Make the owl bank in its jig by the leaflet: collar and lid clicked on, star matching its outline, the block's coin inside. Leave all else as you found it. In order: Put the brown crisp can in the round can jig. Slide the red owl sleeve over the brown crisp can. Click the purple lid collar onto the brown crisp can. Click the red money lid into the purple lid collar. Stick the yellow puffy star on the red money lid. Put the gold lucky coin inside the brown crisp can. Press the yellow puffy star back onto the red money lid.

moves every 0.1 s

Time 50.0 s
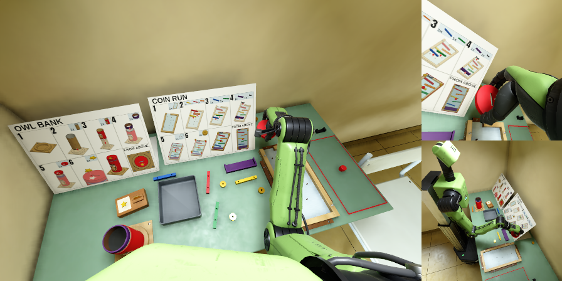C556 R552631355503598519510481598070t515504625i524588626m506590625r490542556e548630262

B479499544
B475499551
B472499557
R499499499500500500500 B470498564
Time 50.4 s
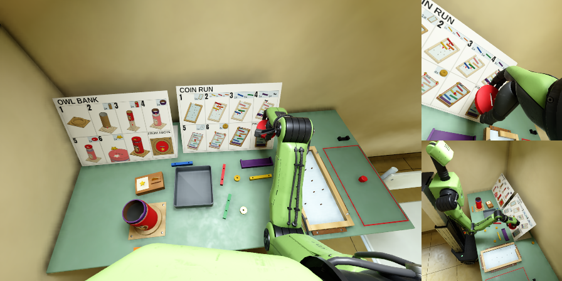C556 R552631355503598519510481598070t515504625i524588626m506590625r490542556e548630262

B467498570
B465498573
B464497576
B463497580
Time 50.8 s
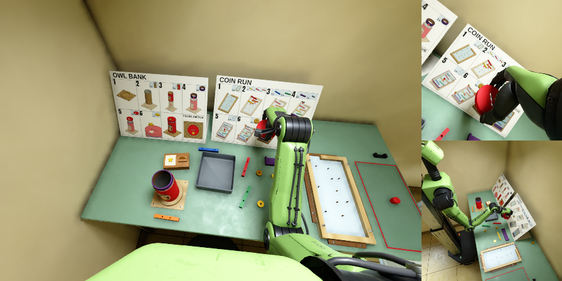C556 R552631355503598519510481598070t515504625i524588626m506590625r490542556e546630262

B461497581
B461497581
B461497582
B462497580
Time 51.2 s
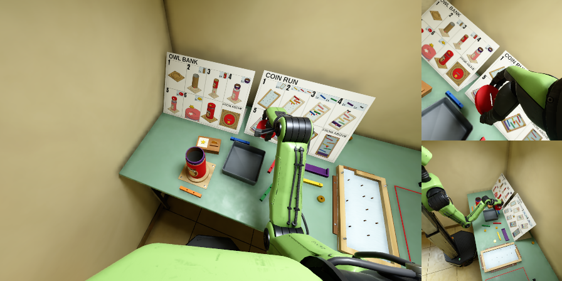C556 R552631355503598519510481598070t515504625i524588626m506590625r490542556e546630262

B463497578
B464497575
B466497570
B469498565
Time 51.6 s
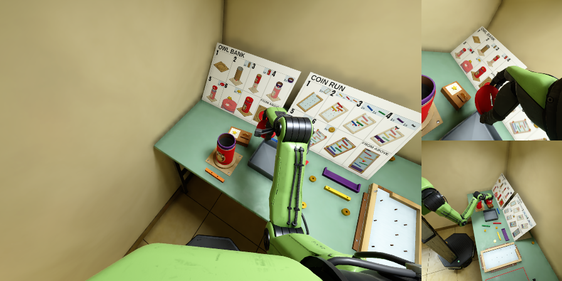C556 R552631355503598519510481598070t515504625i524588626m506590625r490542556e548630263

B472498559
B474498554
B478498547
R500500500 B481499539
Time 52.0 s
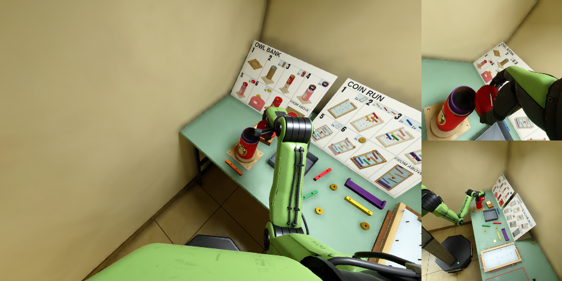C555 R552631355503598519510481598070t515504625i524588626m506590625r490542556e548630263

B485499531
B489499525
B493499517
R501501500
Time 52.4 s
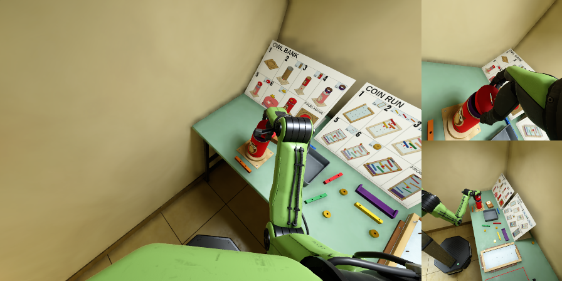C555 R552631355503598519510481598070t515504625i524588626m506590625r490542556e548630263

hold
hold
hold
hold
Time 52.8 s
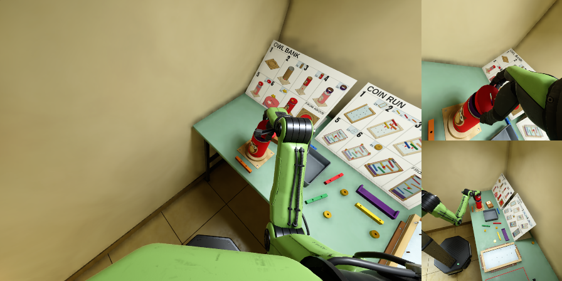C556 R553631355503598519510481598070t515504625i524588626m506590625r490542556e548630262

R499499500
hold
hold
hold
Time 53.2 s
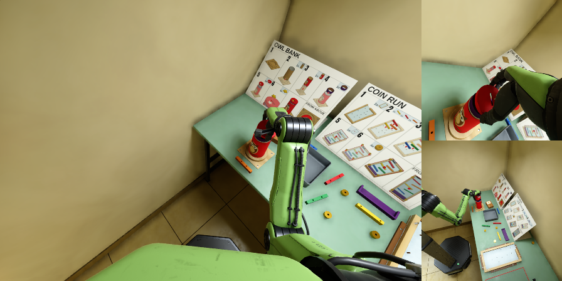C556 R553631355503598519510481598070t515504625i524588626m506590625r490542556e548630262

R498508501
R497515501500499500500
R498515501
R500510502
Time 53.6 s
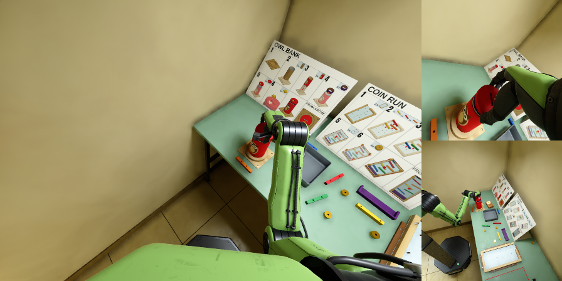C556 R552636356503598519510481598070t515504625i524588626m506590625r490542556e547631260

R500505504
R501501506
R501501507495500500500
R501503506490500501500
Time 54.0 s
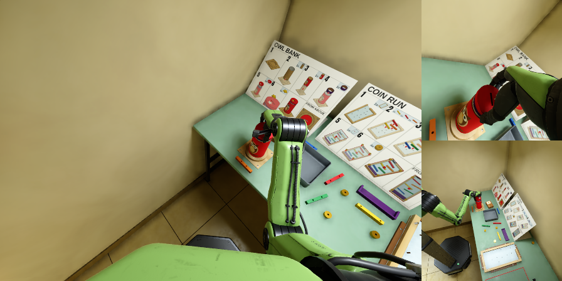C555 R552637358503599516510484598070t515504625i524588626m506590625r490542556e547630263

R500504505488501502500
R500505503488501502500
R500504501493500501500
R500502498
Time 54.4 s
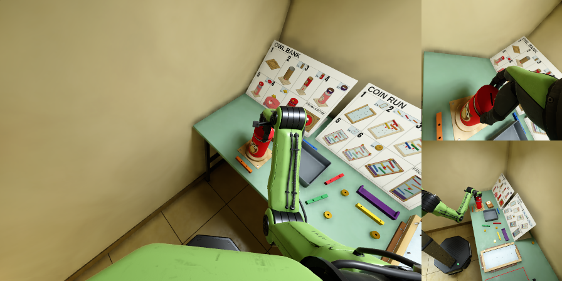C556 R552640358501600501510499599070t515504625i524588626m506590625r490542556e548627270

R500501498
R500500499500500500500
hold
hold
R500502500
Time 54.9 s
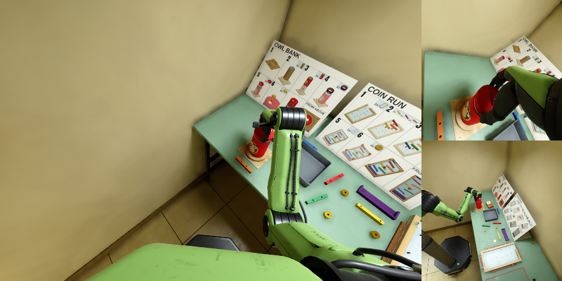C556 R552640358501600501510499599070t515504625i524588626m506590625r490542556e548628270

R500505500
R500506499
R500507499
R500508500499500500500
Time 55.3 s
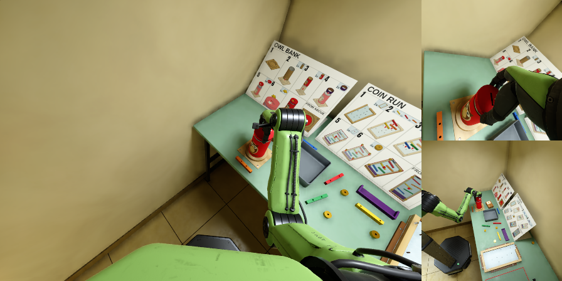C555 R552640358501600502510498599070t515504624i524588625m506589625r490542556e548628270

R500509500
R500509499
hold
Rt502521500r500501500
hold
Rt502516500i499493500m501493500
R500505499t500505500i500498500m500497500
R501503499t500499500i500501500m500501500r500499500
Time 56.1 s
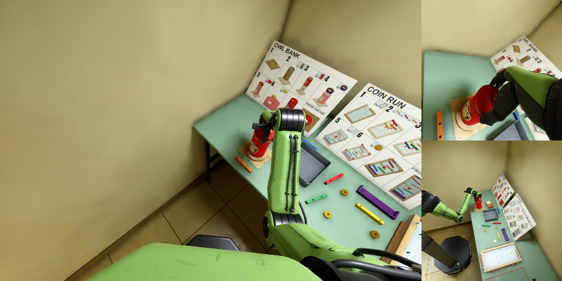C555 R552641358501600501510499599071t515503624i524588625m506589625r490543556e548628270

R500501500t500498500i500502500m500502500
R500499500t500497500i500503500m500503500
Rt500496500i500504500m500504500
R500497500t500490500i500509501m500511500r500499504
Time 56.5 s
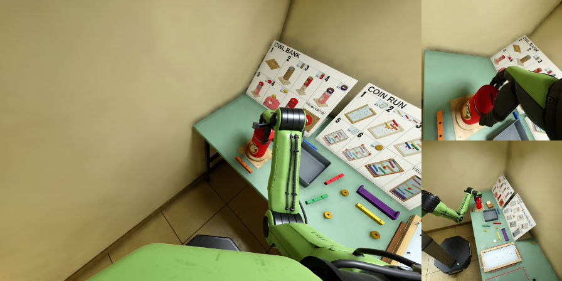C556 R552640358501600500510500599077t515500624i524591625m506592625r490542556e548628270

R500494500t500492500i499507501r500498506
R500490500i500507499r500498506
R500483500i500503499m501502500r500499506
R500477500
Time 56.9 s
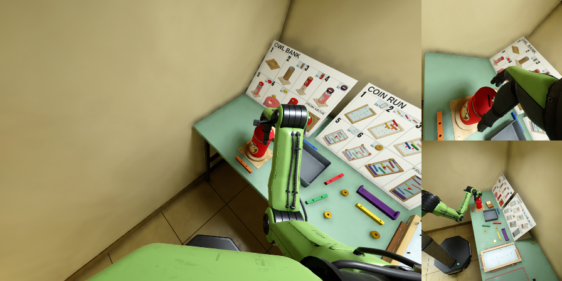C556 R552636358501600501511499599096t515491624i524601625m506602625r490540563e548627272

R499479500r500500503
R499484500
R500492500
R500497500
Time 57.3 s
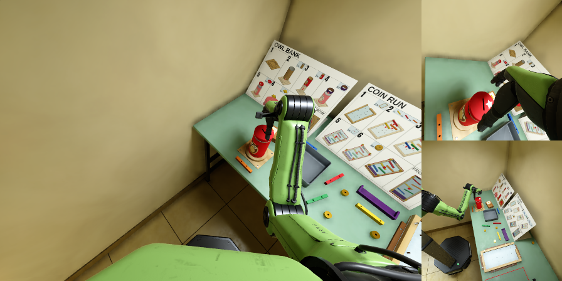C556 R552629358501600501510499599096t515491624i524602625m507603625r490540566e548625275

hold
hold
Ri499500500m500499500
Rt500499500i497501500m499485499
Rt500498499i494503499m498455484
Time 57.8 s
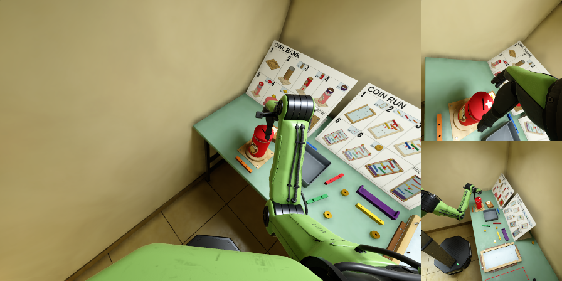C556 R552629358501600500510499599092t515491624i522603625m506592625r490540566e548625275

Rt500497499i493503499m499449464
Rm501462454
Rm502485467
Ri499502499
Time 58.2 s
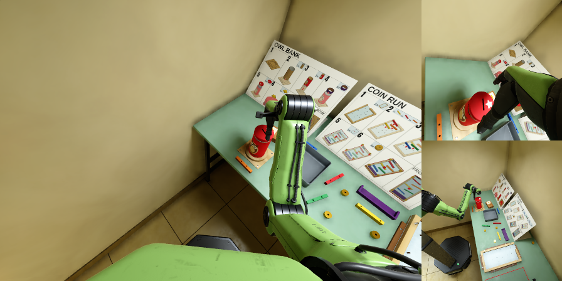C556 R552629358501600500510499599071t515488623i516604624m506545579r490540566e548625275

Rm500499495
hold
R503501503500501500500t500512501i499493501
R509502511500503500500t501516501i500488501
R515504519499506501500t501514498i500490500
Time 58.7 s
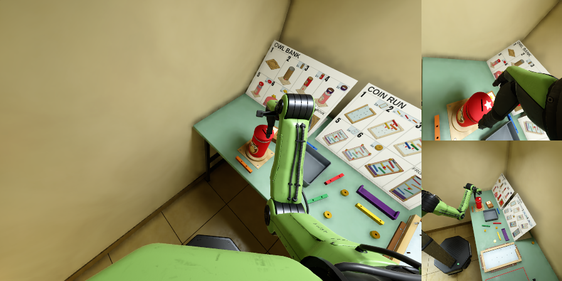C555 R554629360501600500513499599056t515498624i515595627m506544574r490540566e550624277

R521506527499508501500t500510492i500495498
R526507532499510501500t500512485i500493489
R529508534498511502500t500510485i500488482
R529513534497511502500t501511490i501490484
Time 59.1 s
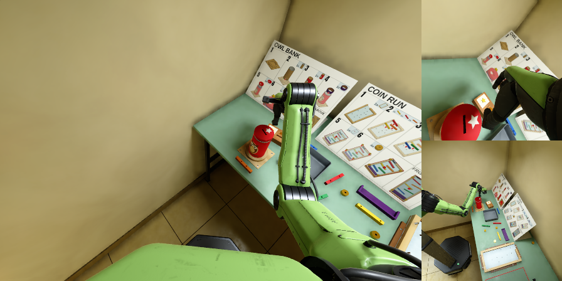C556 R564633373498600497526503596034t516514611i515581616m506544574r490540566e556618286

R527520532497510503500t501511496i501491492
R523529526498509503500t501507498i502490498
R516538517498507503500i501495500
R509541509498504502500i501495500
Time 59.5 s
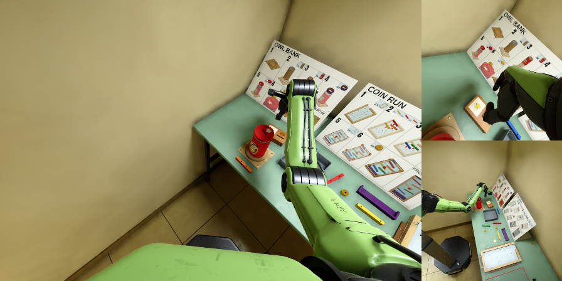C556 R573645384493599493538510592019t517524606i517570608m506544574r490540566e559610293

R504537504499502501500
R502531501500501501500t500501500
R501524499t500499500
R500518499t500503499i500495498m500500498r500500499
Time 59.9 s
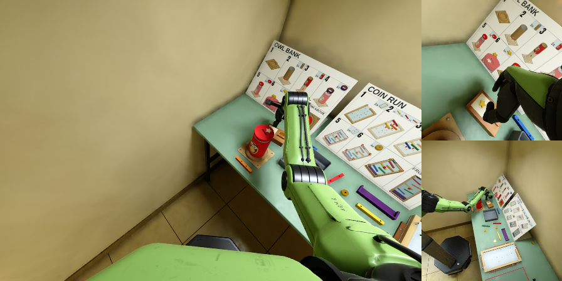C556 R574658385491599491540512591017t517524606i518568608m506544574r490540566e559610293

R500513500t500501500i500499499m500499500r500500501
R500508500t500505499i500496498m500500499r500500499
R500504500t500501501i499502501m500500501r500500501
Rt500500501
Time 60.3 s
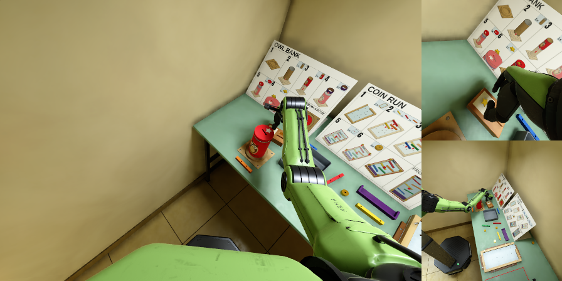C556 R574663385491599492540511591012t517528605i518565606m506543573r490540565e559610293

hold
Ri500501500
R499503500500499500500
R498512501499497499500
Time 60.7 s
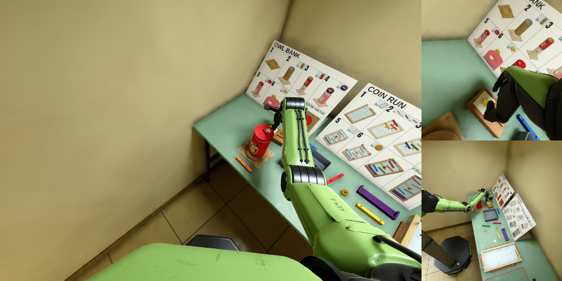C556 R574664385492599491539511591014t517527606i517567607m506543574r490540566e559610293

R497518502499496499500
R497518502500497499500
R498516500500498499500
R500512500
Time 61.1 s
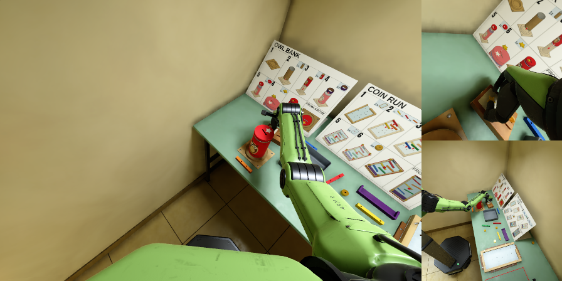C556 R573671385493599490535512593014t517527606i517567607m506543574r490540566e558609295

R500508500
R500506500500500500500
R500505500
hold
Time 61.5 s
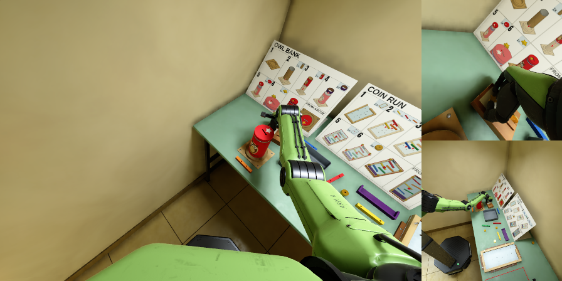C556 R573673385493599490535511593014t517527606i517567607m506543574r490540566e558608296

hold
Rt501503500i500498501
Rt500505500i500496501
Rt500505500
Rt500503500i500496501
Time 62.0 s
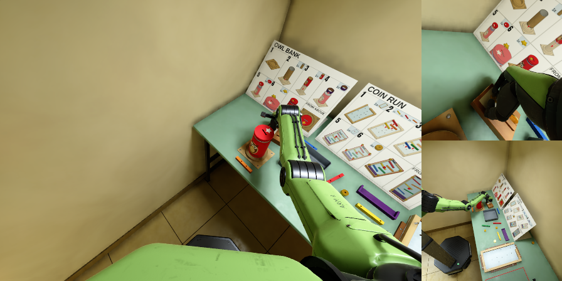C556 R573673386493599491535511593008t517531607i518564607m506543574r490540566e558608296

Rt500501500i500496501
Rt500497500i500495501
Ri500495500
Ri500495500
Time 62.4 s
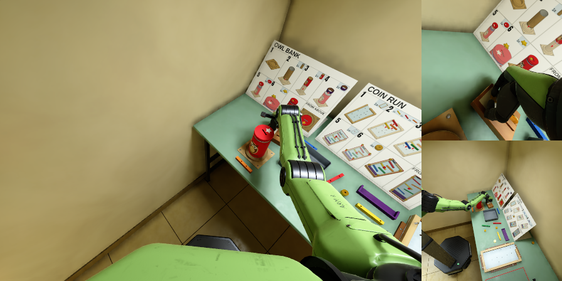C556 R573673386493599491535511593007t517529607i518559608m506543574r490540566e558608296

Ri500495500
Ri500495500
Ri500495500
Rt500502499i500500499
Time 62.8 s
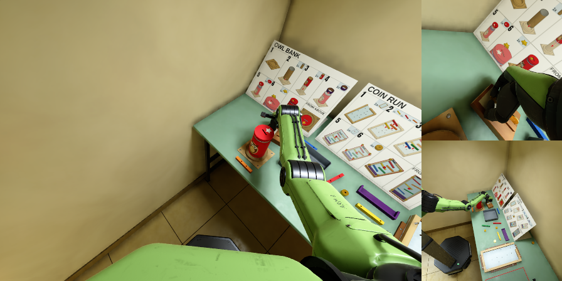C556 R573673385493599490535511593005t517528607i519553608m506543574r490540566e558608296

Rt501504498i501499498m500500498r500501498
Rt501504498m500500497r500500497
Rt500504499i500497499m500500497r500500497
Rt500503499m500500497r500500497
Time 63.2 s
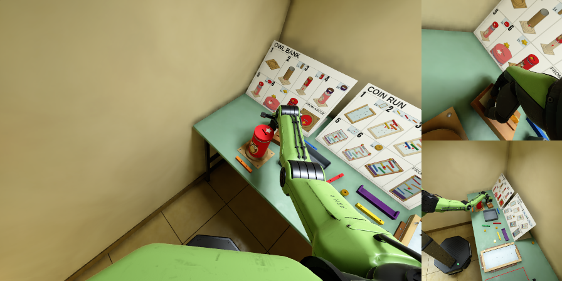C555 R573673385493599490535512593004t517531606i519555607m506543571r490540563e558608296

Rt500503498i500495498m500500497r500500497
Rm500500497r500500497
hold
R500501501t500503498m500500497r500501497
R500495501
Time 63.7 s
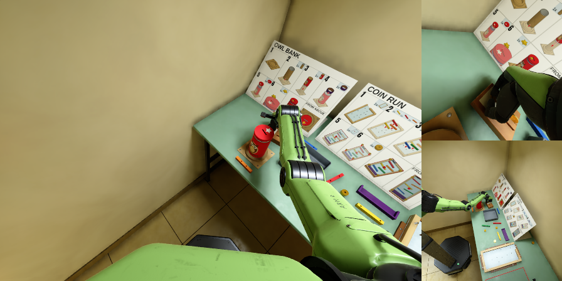C555 R573673385493599490535512593003t517531607i519555607m506543567r490541559e558608296

R500488500m500500497r500501498
R500478500t500501499m500501498r500501498
R499469499500501500500t500499499i501497498r500501499
R497461496m500501501r500500501
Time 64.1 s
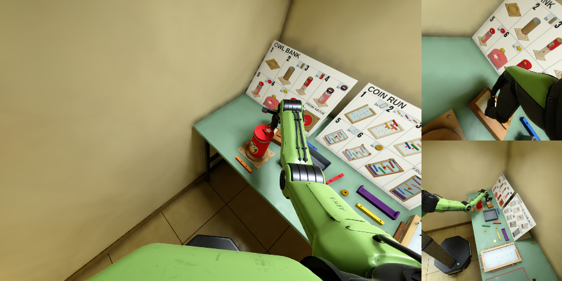C556 R573665385493599490536511593004t517531607i519555608m506544564r490542557e558610294

R494457491t500500499i501497498m500500502r500500502
R490458485t500502499
R486461479500499500500i500497499
R481468472500497500500t500503498i500496498m500500499r500500499
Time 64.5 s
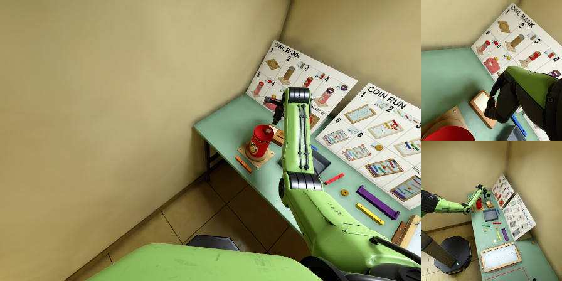C556 R569647379493599491536511593004t517531607i519554607m506544566r490542559e558614289

R478475468499495500500i501495497m500500498
R478482469499495500500t500503498i501494497r500501498
R481487473499495500500m500501498
R485492479499496500500
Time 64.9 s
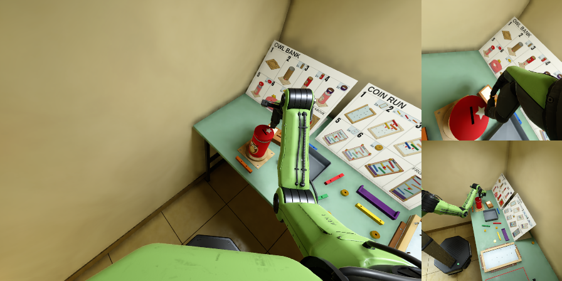C556 R561638366494599491529510595003t518532607i519555608m506545564r490543557e554621282

R488496484499497500500r500500499
R491499488499497500500
R493502491499498500500
hold
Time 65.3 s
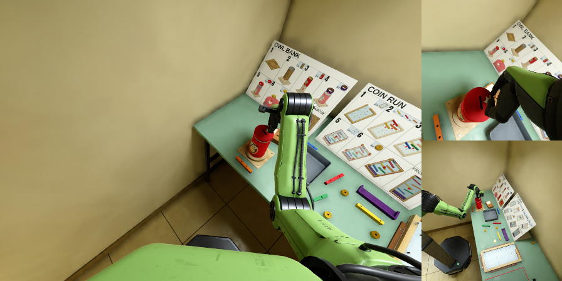C556 R557637360495599490525511596004t518532607i519555608m506545563r490543556e552623278

R498501499
hold
hold
R499503501500499500500
R499506501
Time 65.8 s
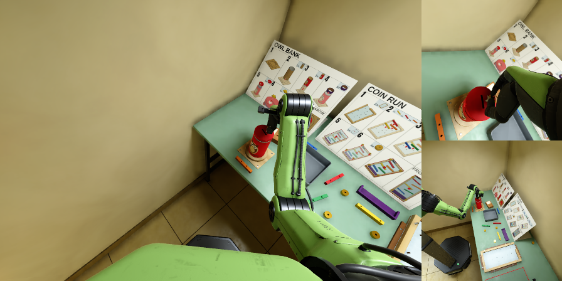C556 R557638360494599490524512596004t518532607i519555608m506545563r490543556e552623278

R499507501
R499506501
R500506500
R500505500
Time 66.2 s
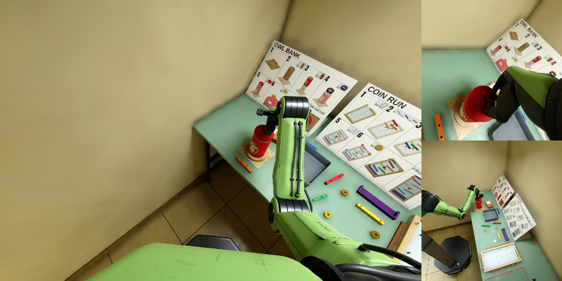C556 R556641360494599490524511596004t518532607i519555608m506545563r490543556e551624277

R500505500
R500505500
hold
hold
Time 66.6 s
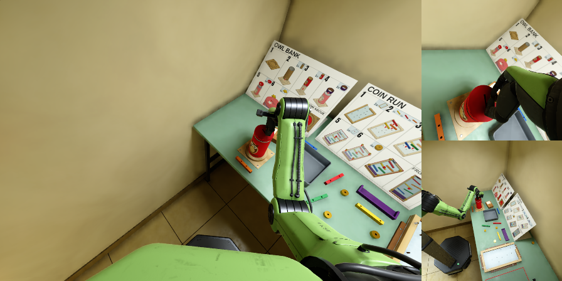C555 R556641360494599490524511596004t518531607i519555608m506545563r490543556e551624277

hold
Rt500501499i501497498
Rt500501500i500499500
R500501500t500498500i500502500
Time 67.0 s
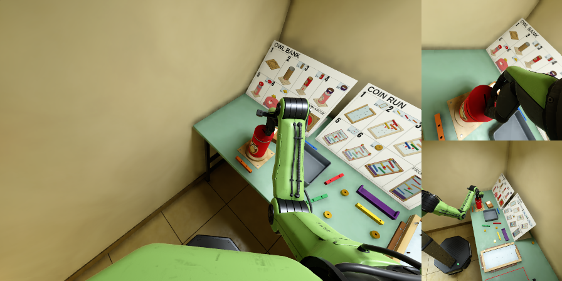C555 R556641360494599490524511596004t518531607i519555607m506545563r490543556e551624277

Rt500497500i500503500
R500499500t500495501i500504500
R500497500t500497500i499506500m500500501r500500501
R500493500t500501499i499507500m500499502r500499502
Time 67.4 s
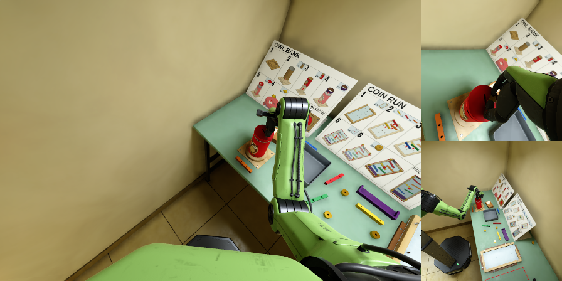C556 R556641360494599489524512596010t518527607i519558607m506545563r490543556e551624277

R500489500i499505500m500499505r500499505
R500484500m500500506r500498506
R500480500m500500506r500498506
R500481500m500500505r500499505
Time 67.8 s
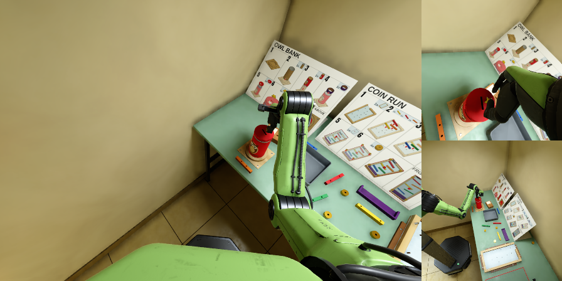C556 R556635360494599490524511596010t518529606i518564607m506544570r490541562e552622279

R500486500m500499504
R500493500r500500502
R500497500
Rm500500501
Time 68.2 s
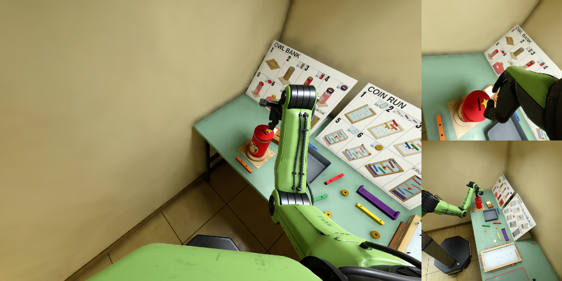C556 R556631360495599489524512596010t518529606i518564607m506543573r490540566e552621281

hold
R501501500500501500500
R507504503500504500500
R514508506501507501500
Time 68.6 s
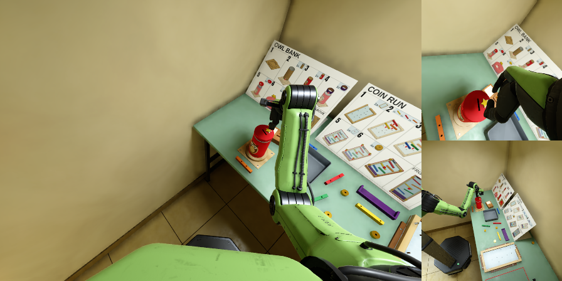C556 R557631360494599490525512596010t518529606i518564607m506543574r490540566e553621281

R519510509502511501500
R523512510503514502500
R525512510504516503500
R525513510505516503500
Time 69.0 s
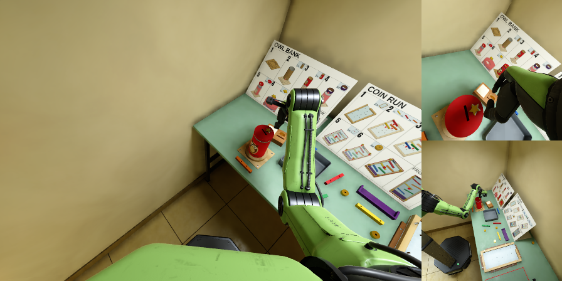C556 R567636365489599495544509589010t518529606i518564607m506543574r490540566e559620280

R526514510506516504500
R527515510507516504500
R528519510508515503500
R529524511509514503500
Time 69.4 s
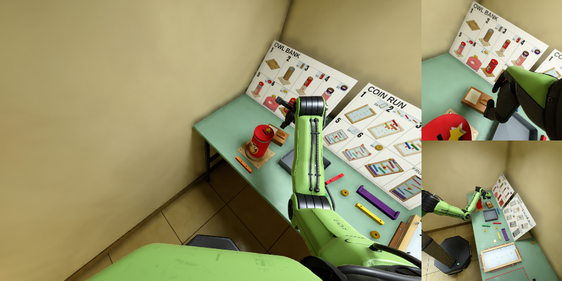C556 R578643370484598508564504577010t518529606i518564607m506543574r490540566e565621278

R525527509508511503500
R519527507507507502500
R513524504504504501500
R508520502502502500500
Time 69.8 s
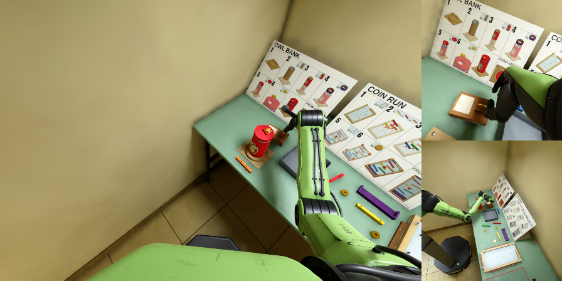C556 R586654374482597519572500569010t518529606i518564607m506543574r490540566e568621275

R504514501
R502511500501500500500
hold
R500502500
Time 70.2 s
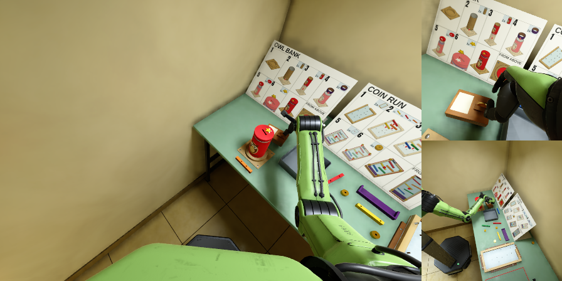C556 R587659374482596520573499569010t518529606i518564607m506543574r490540566e568622274

hold
hold
R497508501500498500500
R494517503500497500500
R494519503500497500500
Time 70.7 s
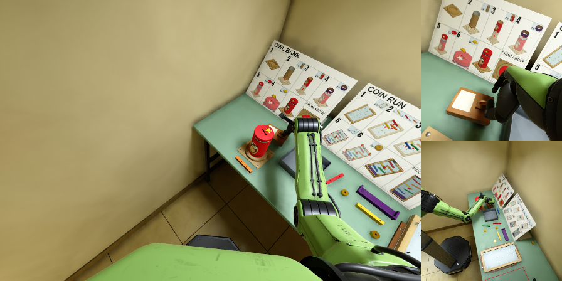C556 R586663375482596520571499570010t518529606i518564607m506543574r490540566e567622275

R497515503500498500500
R498512502
R498509502500499500500
R499505501
